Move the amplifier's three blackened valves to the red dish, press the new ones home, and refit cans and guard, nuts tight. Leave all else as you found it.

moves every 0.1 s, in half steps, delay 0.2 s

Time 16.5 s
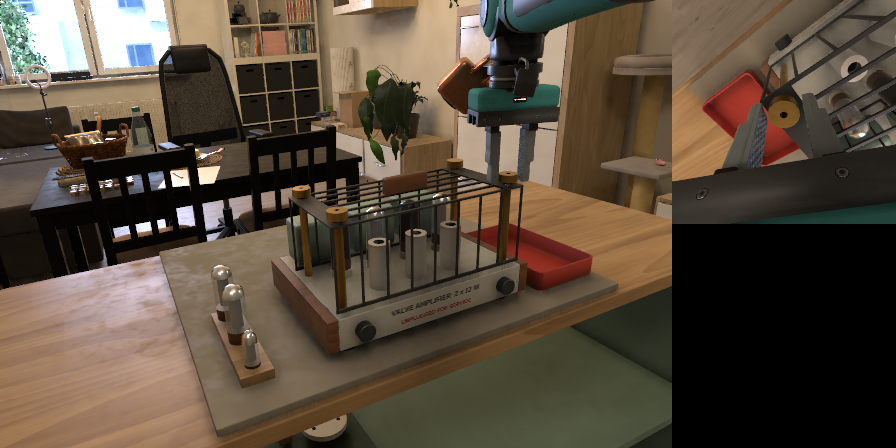C520 R563550419500600500401500515034

R499498498499650498500
R500498497499650498500
R500498497500650500500
R499498497500650500500
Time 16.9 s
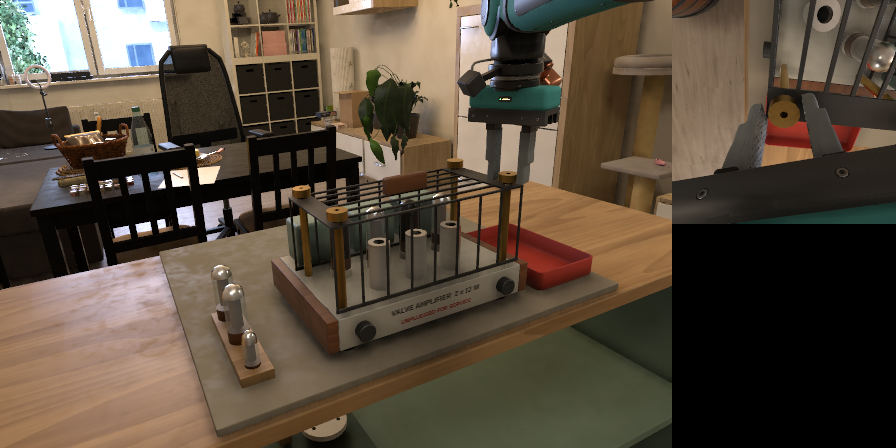C520 R563550419500600500445500583034

R501496498500652500500
R500496498500652498500
R502496498500652498500
R500498496500644500500
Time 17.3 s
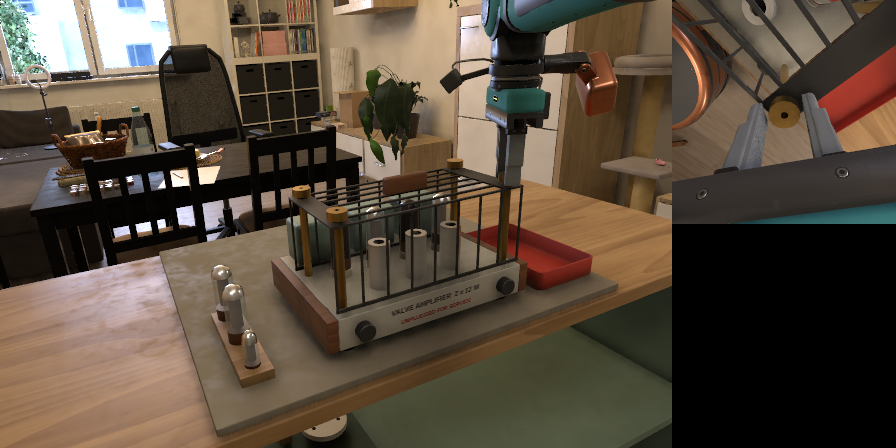C520 R563550419500600500525500597034

R500498496498604501500
R500498497499558501500
hold
R501498498500506500500
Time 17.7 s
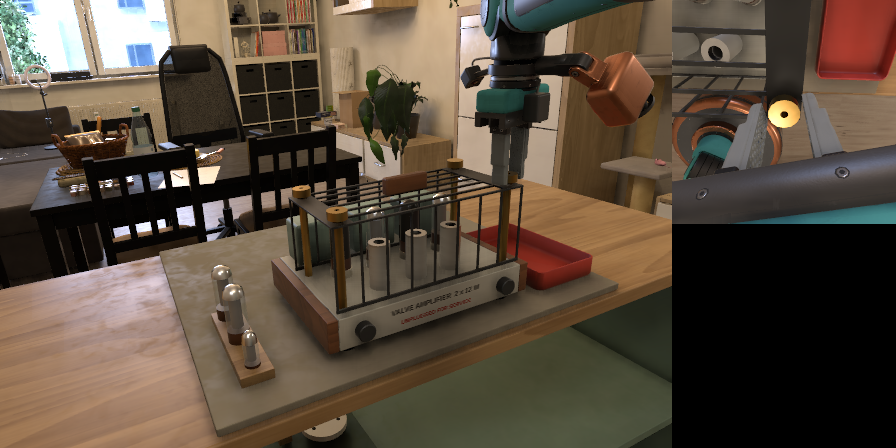C520 R563550419500600500583500556034

hold
hold
hold
R499496497500454500478
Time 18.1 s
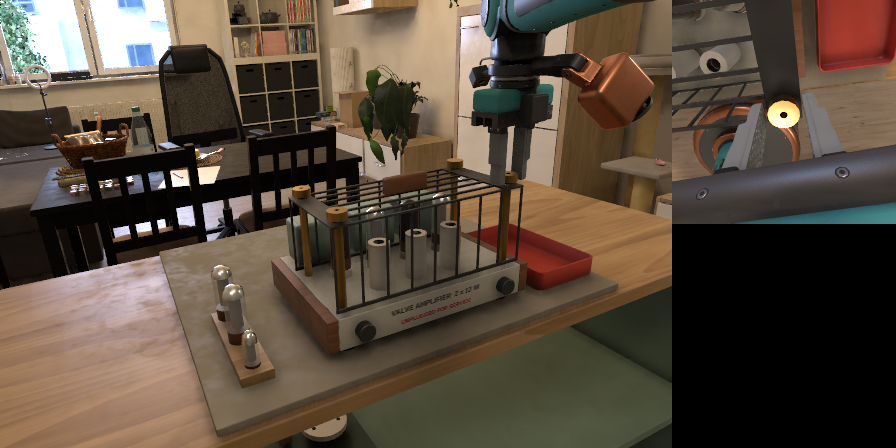C520 R564550419500600500586500552034

R499496497500406500500
R499496497500368500500
R500496497500354500500
R500496497500350500500
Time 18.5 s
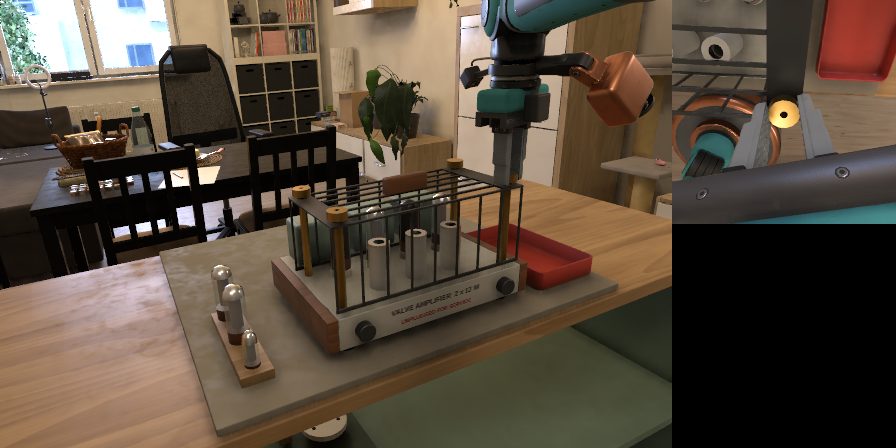C520 R564550419500600500560500580026

R498496496500348500500
R499496496500348500500
R500496496500350500500
R499496496500350500500
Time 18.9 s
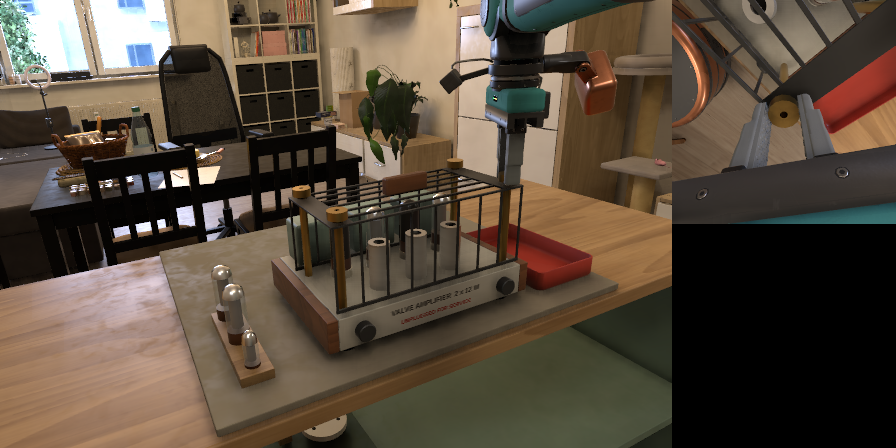C520 R564550420500600500482500598026

R499496497500350500500
R499496497500348500500
R500496497500348500500
R500496496500348500500
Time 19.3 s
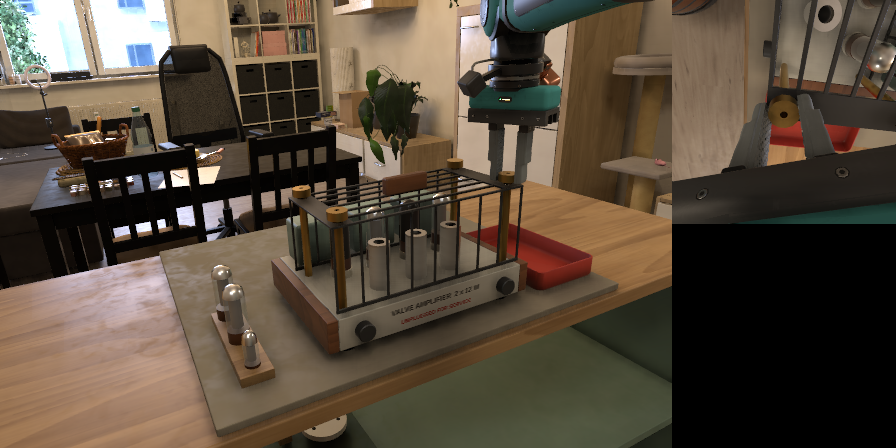C520 R564550420500600500415500553026

R499496496500350500500
R499496496500350500500
R500496496500350500500
R499496496500348500500
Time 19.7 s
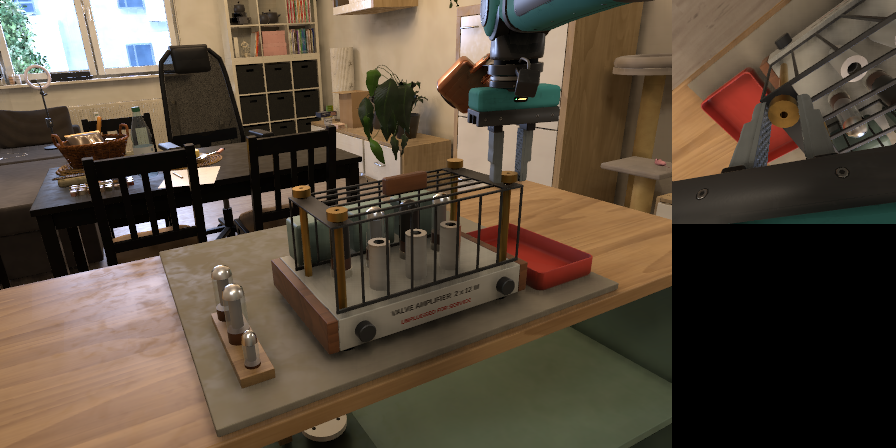C520 R563550420500600500404500472026

R499496497500348500500
R500496497500348500500
R500496497500350500500
R501496497500350500500
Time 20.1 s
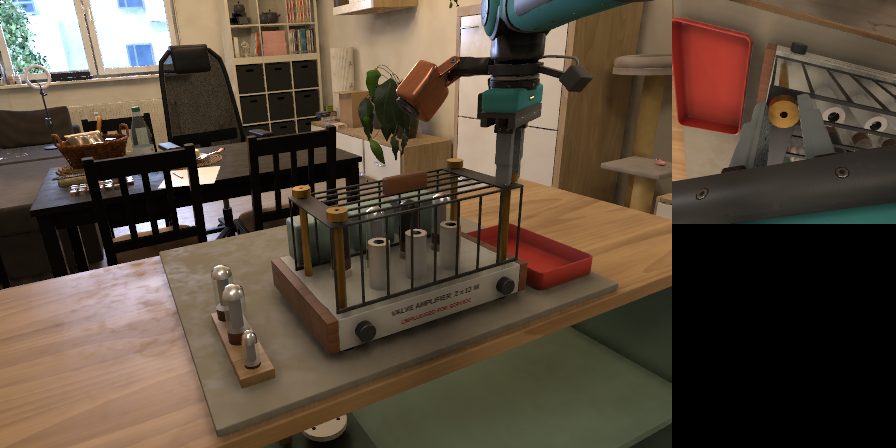C520 R563550420500600500456500410026

R499496496500350500500
R500496496500348500500
R500496498500348500500
R499496497500348500500
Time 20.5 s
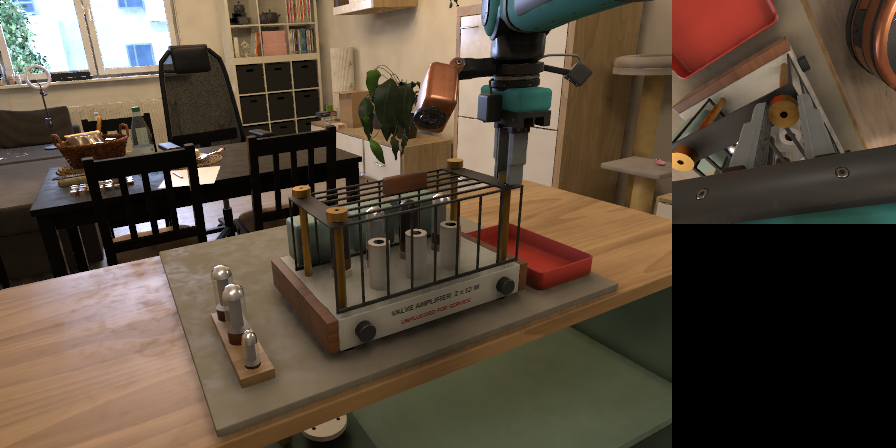C520 R563550419500600500537500407026

R499496497500356500500
R500496497500396500500
R501496497500440500500
hold
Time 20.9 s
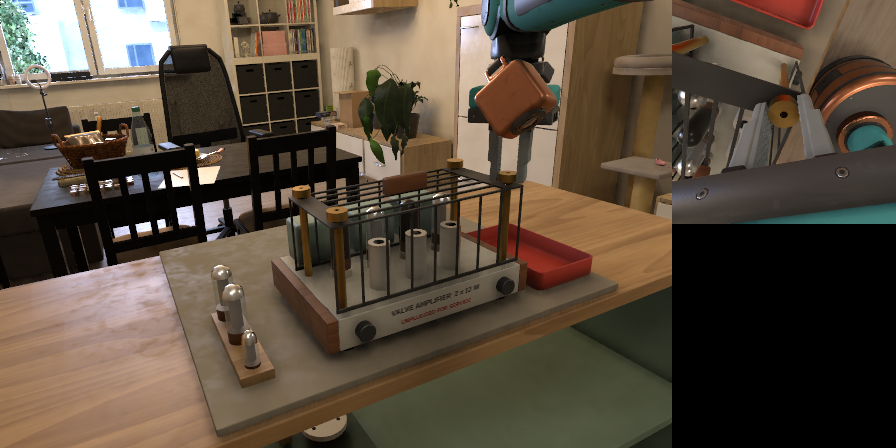C520 R563550419500600500592500460026

hold
hold
hold
R499498498500546500510
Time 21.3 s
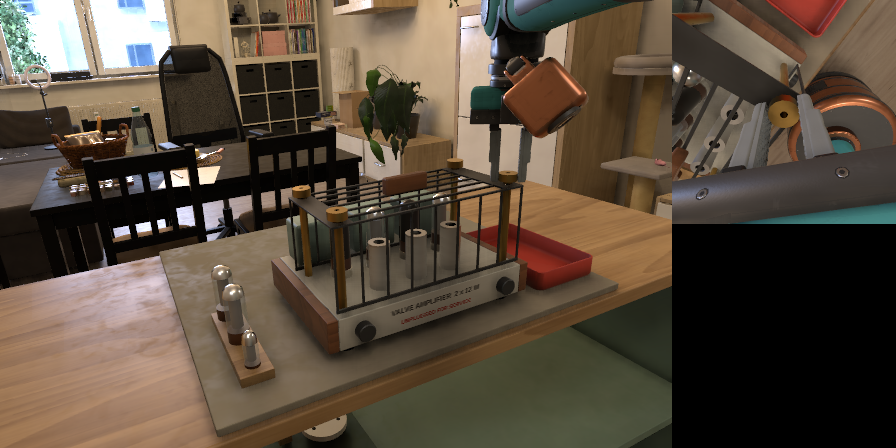C520 R563550419500600500595500470026

R499498498500594500508
R499498498500632500500
R500496496500646500500
R500496497500650500500
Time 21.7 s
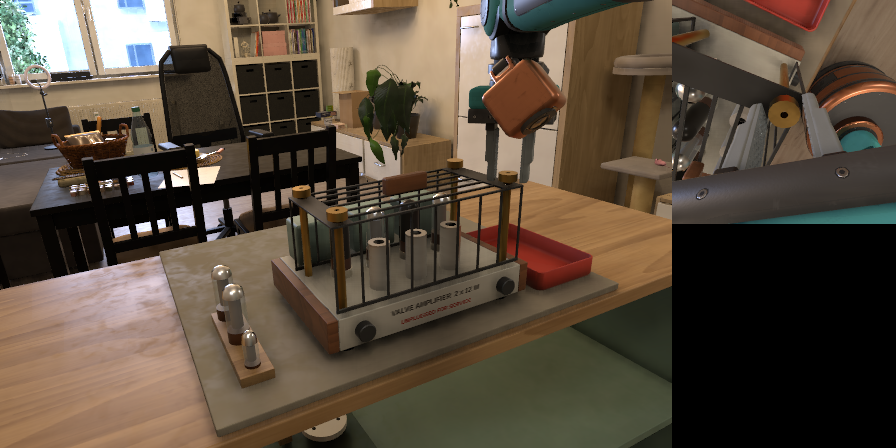C520 R563550420500600500578500437034

R500496497500652500500
R499498497502652501500
R501498496502650501500
R500498496502650500500
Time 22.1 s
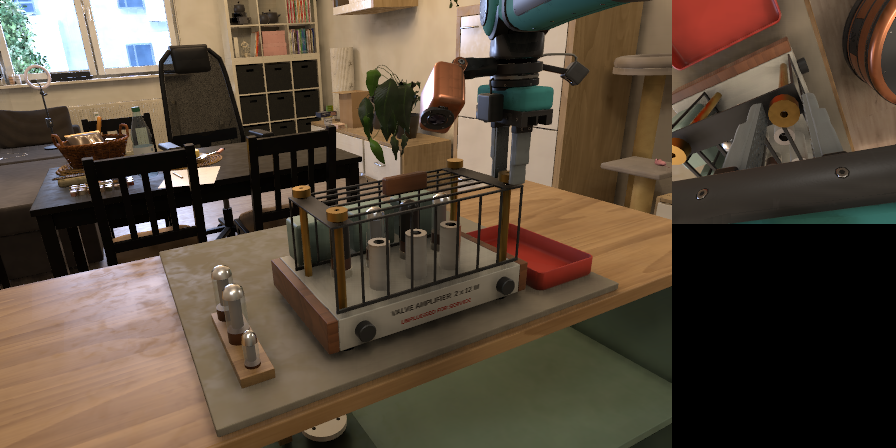C520 R563550420500600499505499400034

R501496496502650500500
R499498498500652500500
R501496497502652499500
R500498497500652500500
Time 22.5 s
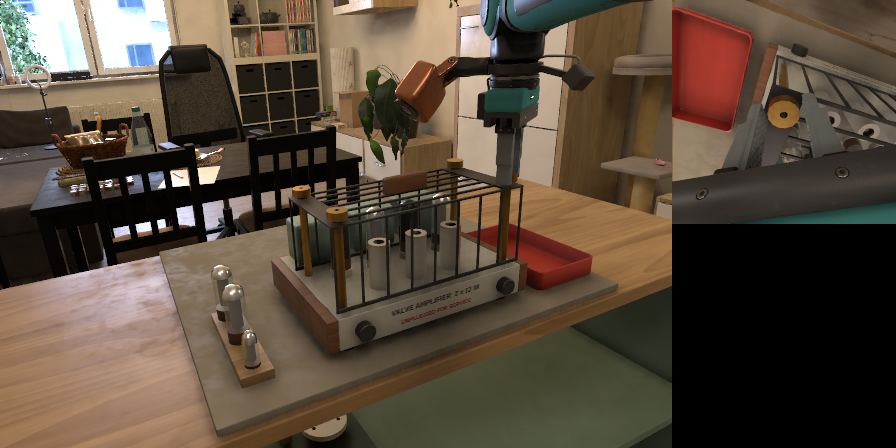C520 R563550419500600500430500429034

R499496497501650498500
R499498497501650498500
R500498498502650498500
R500498496502650500500
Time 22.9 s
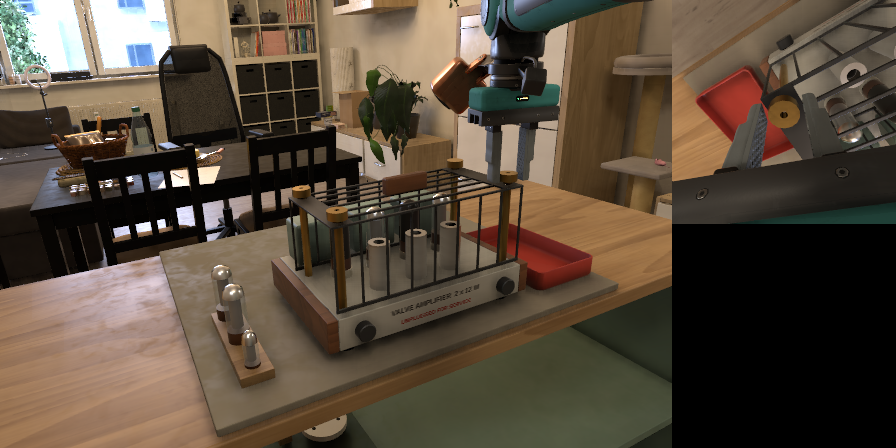C520 R563550419500600499400500504034

R501496496502652499500
R500496496500652500500
R500496497499652498500
R500498497498650499500
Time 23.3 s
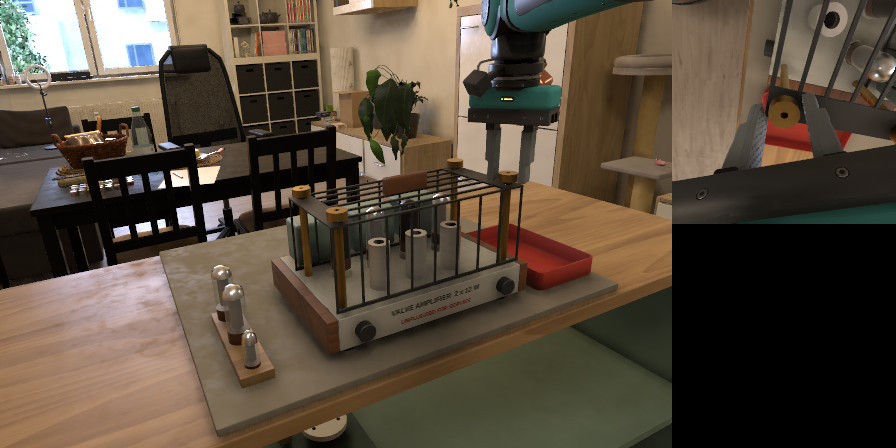C520 R563550419500600500436500577034

R499498497500650500500
R499498498500650500500
R500496498500652500500
R500496498500652500500
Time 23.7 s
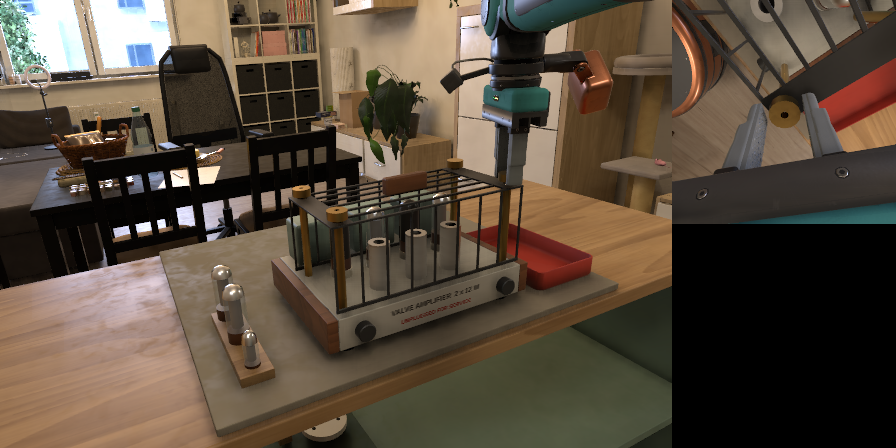C520 R563550419500600500514500599034

R501498497499644498500
R501498497499604498500
R500498497499558501500
R500498497499522502500
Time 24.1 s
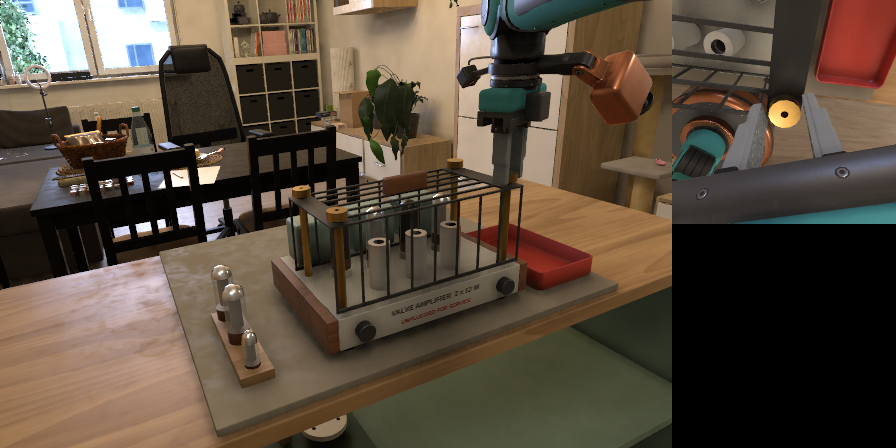C520 R563550419500600500580499560034

hold
hold
hold
R501496498500454500478
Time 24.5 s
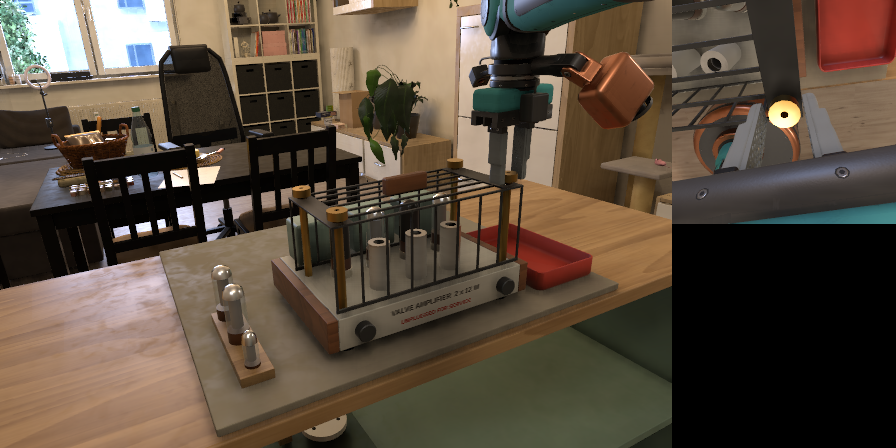C520 R563550419500600500586500552034

R501496498500408500500
R499496497500368500500
R500496497500354500500
R499496498500350500500
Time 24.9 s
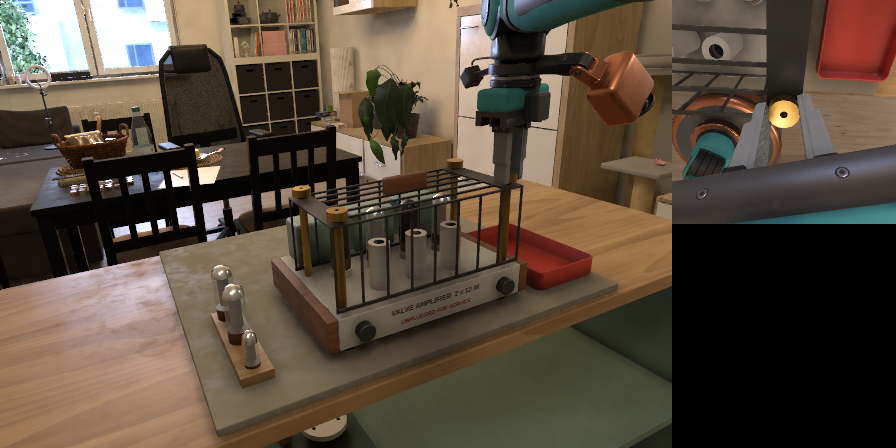C520 R564550419500600499561501579026

R499496498500348500500
R499496496500348502500
R498496496502348502500
R498496498502350502500
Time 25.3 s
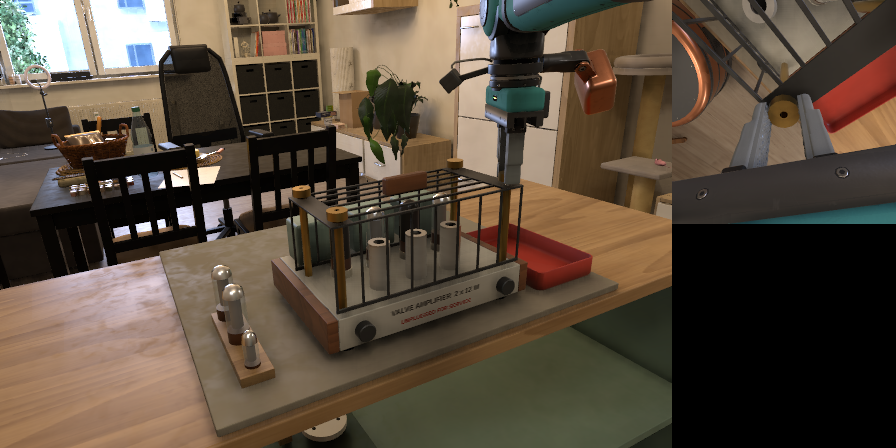C520 R564550420501600499482501598026

R499496497501350503500
R499496497499350502500
R499496496501348501500
R500496496501348502500
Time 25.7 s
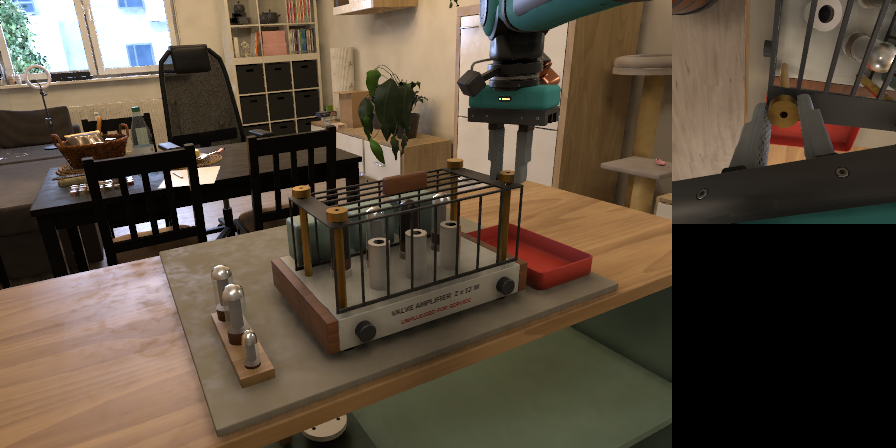C520 R564550420501600500415501553026

R499496496501348502500
R499496496500348500500
R500496496500350500500
R499496496499350502500
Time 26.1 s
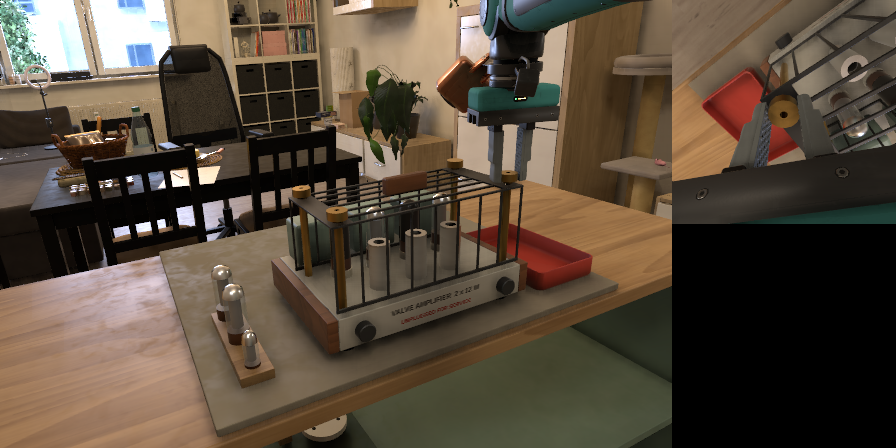C520 R563550420501600500404501472026

R499496497497350501500
R500496497497348500500
R500496497498348501500
R500496496498348501500
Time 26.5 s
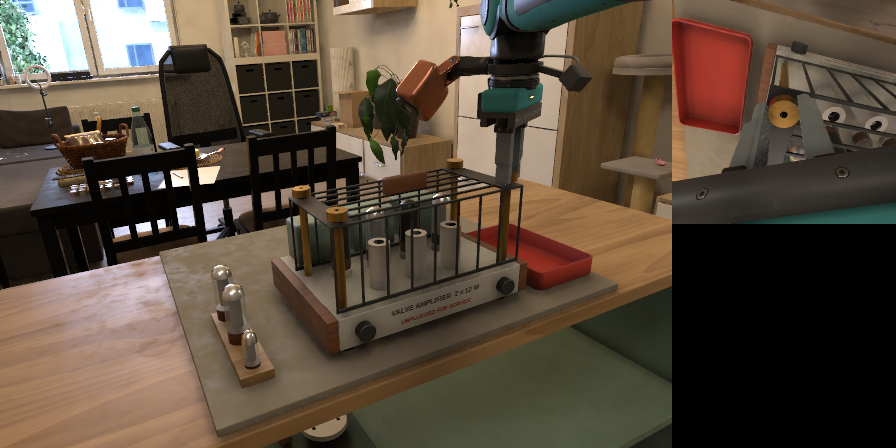C520 R563550420500600500456501410026

R499496496500350500500
R500496496500350500500
R500496498498350500500
R499496497498348499500
